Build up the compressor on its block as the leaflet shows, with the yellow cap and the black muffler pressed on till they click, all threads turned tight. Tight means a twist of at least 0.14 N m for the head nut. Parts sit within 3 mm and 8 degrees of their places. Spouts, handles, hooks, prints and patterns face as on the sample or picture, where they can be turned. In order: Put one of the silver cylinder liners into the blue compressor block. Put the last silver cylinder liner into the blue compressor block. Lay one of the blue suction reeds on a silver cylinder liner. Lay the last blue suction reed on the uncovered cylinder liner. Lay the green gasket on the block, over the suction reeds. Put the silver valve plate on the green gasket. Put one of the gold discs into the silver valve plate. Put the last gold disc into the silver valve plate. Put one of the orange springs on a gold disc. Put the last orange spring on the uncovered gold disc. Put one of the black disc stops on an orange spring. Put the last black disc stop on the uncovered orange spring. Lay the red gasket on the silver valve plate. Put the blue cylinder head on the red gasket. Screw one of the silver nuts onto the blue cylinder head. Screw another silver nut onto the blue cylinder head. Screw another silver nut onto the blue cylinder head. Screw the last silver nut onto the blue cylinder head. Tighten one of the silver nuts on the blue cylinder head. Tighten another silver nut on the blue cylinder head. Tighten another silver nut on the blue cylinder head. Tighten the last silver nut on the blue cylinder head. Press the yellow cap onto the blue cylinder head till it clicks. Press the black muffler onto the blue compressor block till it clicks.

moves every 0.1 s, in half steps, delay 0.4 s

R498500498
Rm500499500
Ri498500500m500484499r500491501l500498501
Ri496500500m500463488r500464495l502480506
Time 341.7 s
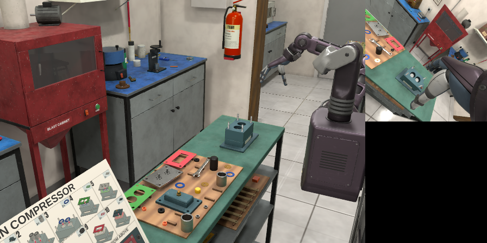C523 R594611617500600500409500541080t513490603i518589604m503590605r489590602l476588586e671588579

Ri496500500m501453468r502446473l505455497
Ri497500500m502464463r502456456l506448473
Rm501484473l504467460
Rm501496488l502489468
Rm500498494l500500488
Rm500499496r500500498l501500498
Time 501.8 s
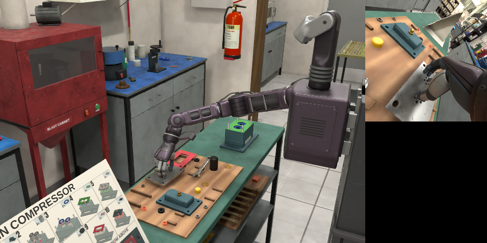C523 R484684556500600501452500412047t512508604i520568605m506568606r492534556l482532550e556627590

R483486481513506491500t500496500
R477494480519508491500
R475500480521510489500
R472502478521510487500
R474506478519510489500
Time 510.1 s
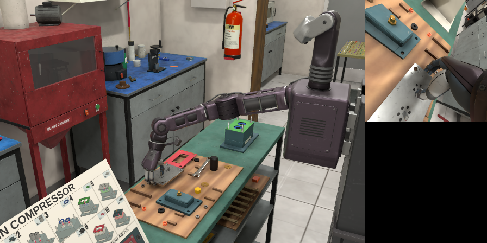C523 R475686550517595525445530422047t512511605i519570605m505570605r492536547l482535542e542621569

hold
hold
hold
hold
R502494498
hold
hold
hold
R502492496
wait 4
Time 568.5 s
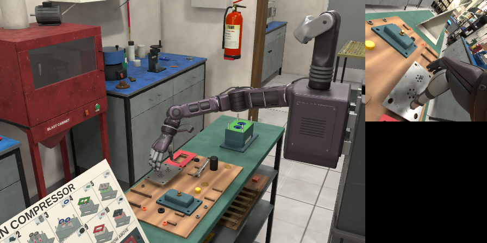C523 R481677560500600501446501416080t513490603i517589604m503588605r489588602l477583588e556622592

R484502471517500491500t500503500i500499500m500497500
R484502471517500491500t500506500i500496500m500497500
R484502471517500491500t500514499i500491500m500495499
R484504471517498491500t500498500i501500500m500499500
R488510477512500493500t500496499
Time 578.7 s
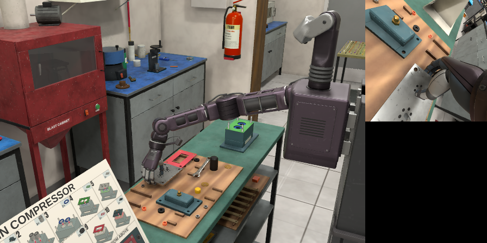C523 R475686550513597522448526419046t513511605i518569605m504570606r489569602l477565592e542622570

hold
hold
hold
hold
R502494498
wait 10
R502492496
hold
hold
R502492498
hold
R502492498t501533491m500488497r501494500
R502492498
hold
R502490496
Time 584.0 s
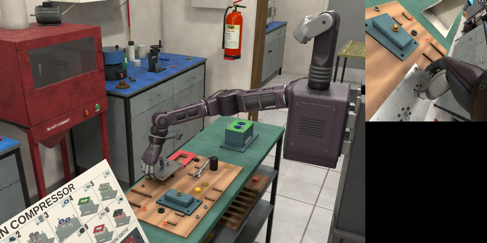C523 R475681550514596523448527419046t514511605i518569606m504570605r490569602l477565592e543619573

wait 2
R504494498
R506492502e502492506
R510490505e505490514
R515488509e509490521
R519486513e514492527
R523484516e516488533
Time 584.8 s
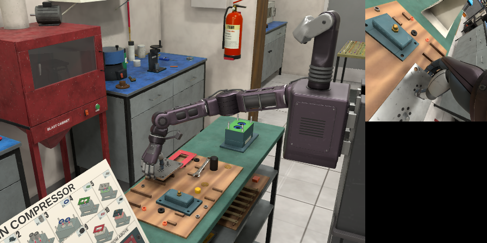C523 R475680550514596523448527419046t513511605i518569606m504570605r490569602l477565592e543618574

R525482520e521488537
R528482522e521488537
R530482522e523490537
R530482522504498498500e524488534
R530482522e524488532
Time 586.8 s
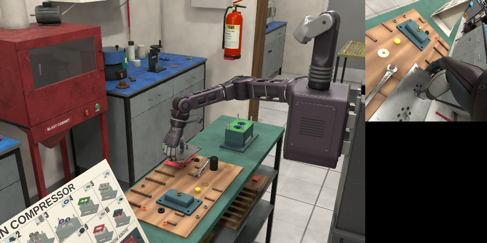C523 R494672568513596523449527418045t513511605i517569605m503569605r490569602l477565592e560612600

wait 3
R504492498
R506492500504498500500
R510490505
R515488509t499533491
R519484515
R523484518
R528482522
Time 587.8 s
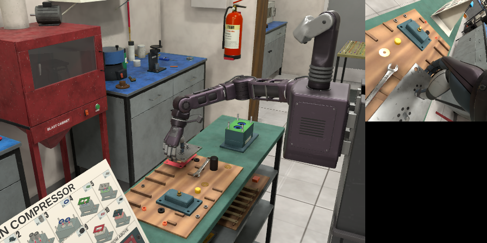C523 R495671569513596524449527418045t513511605i517569605m503569605r490569602l477565592e561612600

R530482524502498500500
R530480524
R530480524e532488522
R530480524e527482520
R530482524504498500500e531486520
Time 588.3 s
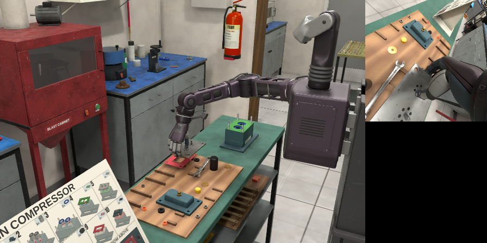C523 R500669574512596524449527418045t512511605i517569605m503569605r490569602l477565592e566611604

R530482524e531492518
R530480524e533492518
R532480526e533486518
R530480524e531486516
R530482524504498498500e531490514
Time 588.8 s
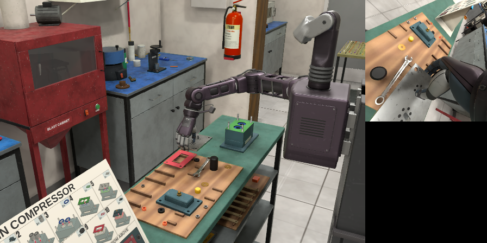C523 R508665582511596525450527417045t512511605i517569605m503569605r490569602l477565592e575609611

R530482524e533490514
R530480524502498500500e535492514
R530480524e537490514
R530480526t501532491r500495499e533486512
R530482526
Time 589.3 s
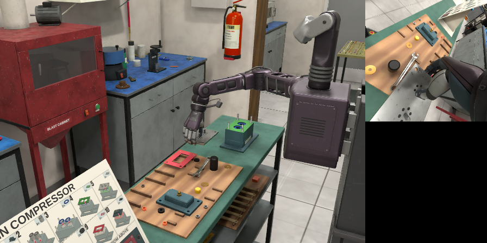C523 R516662589511596525451527417045t512511605i517569605m503569605r490569602l477565592e584607615

R530482524504498500500
R532484524
R532484524
R532486526
R530488526
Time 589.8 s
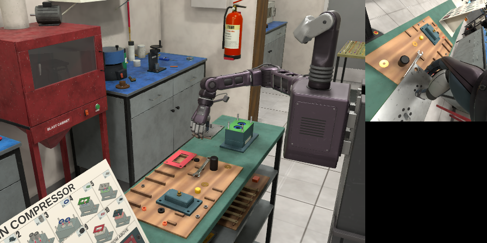C523 R523659596510596525452527417045t512511605i517569605m503569605r490569602l477565592e592605618

R532490526
R532490526
R532492526
R532494526
R532496526
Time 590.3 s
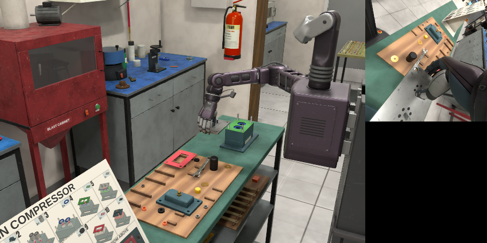C523 R531657603509596526452527416045t512511605i517569605m503569605r490569602l477565592e601604619

R532496526
R532496524
R532496526
R532496526
R532496526
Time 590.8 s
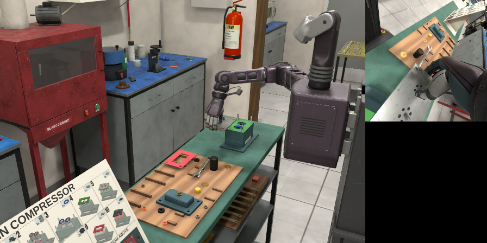C523 R538657611509596526452527416045t512511605i517569605m503569605r490569602l477565592e609604620

R532496526
R532494526t502532491i500481497r500495500
R532494526
R530496526
R530496526
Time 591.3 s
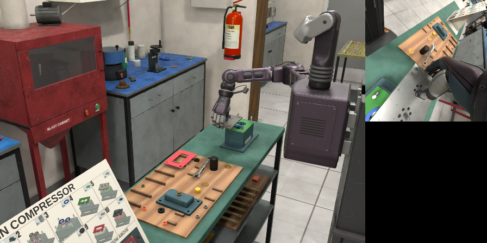C523 R546658618509596526452527416045t512511605i517569605m503569605r490569602l477565592e616603620

R532496526
R532496524
R530496522
R525494520
R521494517
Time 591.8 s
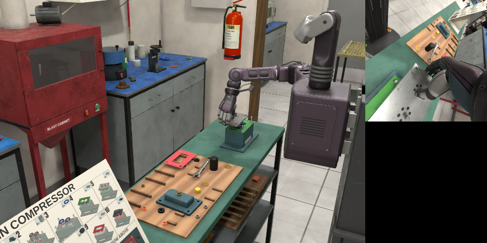C523 R554658626509596526452527416045t513511605i518569605m503569605r489569602l477565592e622603619

R517494513
R513494507
R508494503
hold
hold
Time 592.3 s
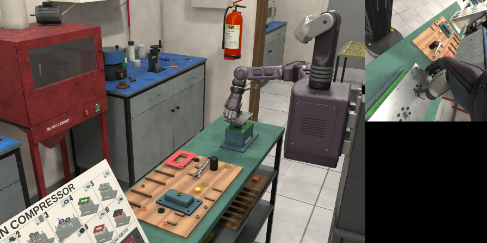C523 R560658632509596526452527416045t513511605i518569605m503569605r489569602l477565592e626602619

hold
hold
Rt500531492
R498494496
hold
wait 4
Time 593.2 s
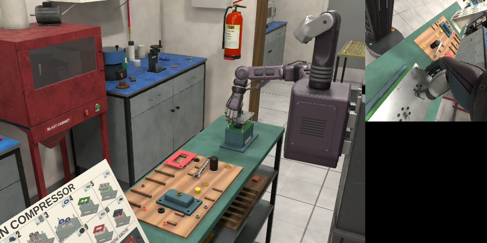C523 R561659633509596526452527416045t513511605i518569605m503569605r489569602l477565592e626602619

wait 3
R502496496504500500500t499530492i500481497m500489497
R502498494
R504500494504498502500
R504500494
hold
R502496496
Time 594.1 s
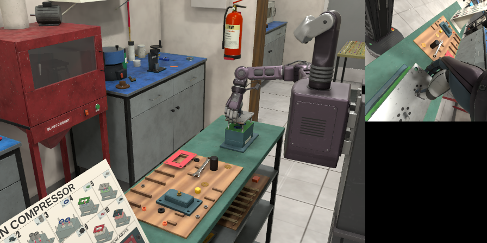C523 R561659633509596526452527417045t513511605i518569606m503569605r489569602l477565592e626602619

hold
hold
hold
hold
hold
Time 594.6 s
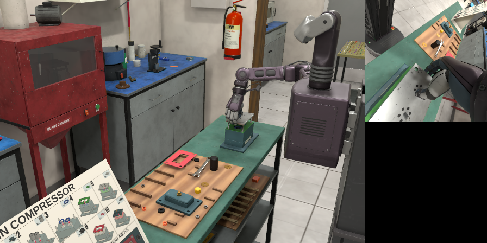C523 R561660632508596527452527416045t513511605i518569606m503569605r489569602l477565592e627602618

hold
hold
R500494496502502500500t500531492
hold
R502496496
R502496496504502500500
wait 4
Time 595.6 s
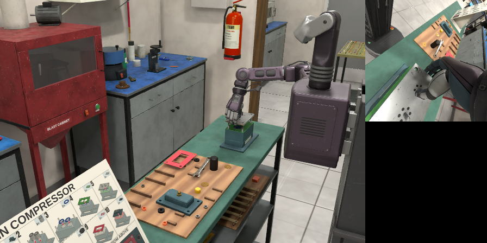C523 R561660632508596526451527417045t513511605i518569606m503569605r489569602l477565592e627602618

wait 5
R500496496
hold
R502498496
hold
R502496496
R500496496
hold
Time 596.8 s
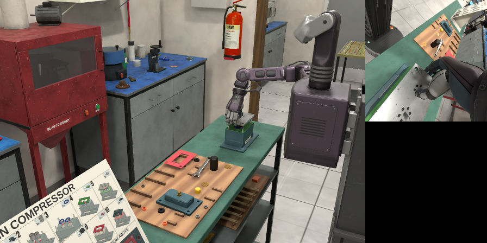C523 R561661632508596527451527417045t513511605i518569606m503569605r489569602l477565592e628602618

R500498496
R500498496
R502500496
R502500496
R502502496
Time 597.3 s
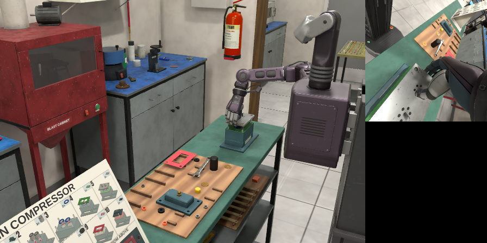C523 R561661632508596527451527417045t513511605i518569606m503569605r489569602l477565592e628603618

R500502498
R500504498
R500504496
R500504496
R500502496
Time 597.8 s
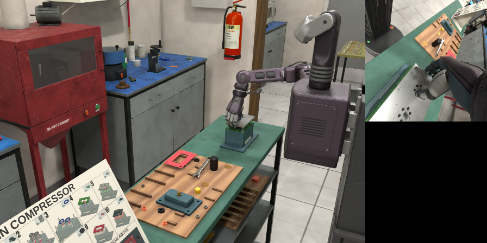C523 R561663632508596527451527417045t513511605i518569606m503569605r489569602l477565592e628603618

R500502496
R502504496
R502502496
R500502496
R500500496
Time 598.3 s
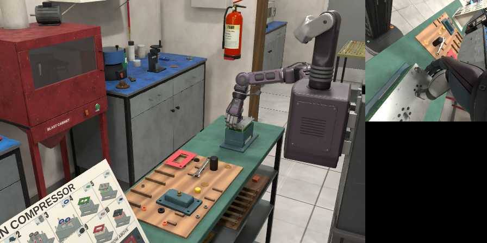C523 R561666632508596527451527417045t513511605i518569606m503569605r489569602l477565592e627604618

R500500496
R502498496
R502498496
hold
R500496496
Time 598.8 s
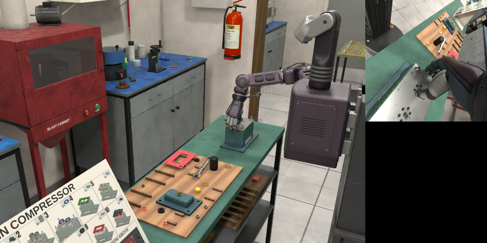C523 R561668632508596527451527417045t513511605i518569606m503569605r489569602l477565592e627604618

R500498496
hold
R500498498
hold
R500498498
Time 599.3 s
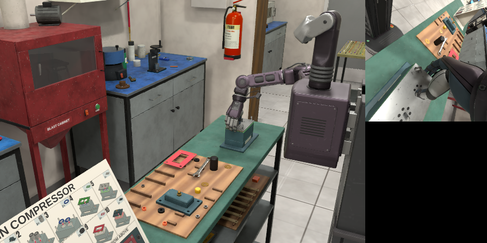C523 R561669632508596527451527417045t513511605i518569606m503569605r489569602l477565592e627604619

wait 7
R500494496
hold
hold
hold
R500494496
hold
hold
hold
R500498496500500500500t500525495i499485498m501491499
Rt500510499i500494500m500497500r500498500
Rt500499500i500501500m500501500r500501500l500501500
Rt500497500i500503500m500503500r500503500l500503500
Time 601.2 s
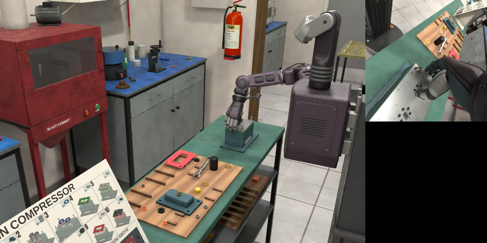C523 R561669632508596527451527417045t513511605i518569606m503569605r489569602l477565592e627604619

Rt500496500i500505500m500505500r500505500l500506500
Rt500493500i500507500m500507500r500507500l500508500
Rt500495500i500503500m500503500r500503500
Rt500498500m500499500
Rt500501500i500498500m500498500l500503499
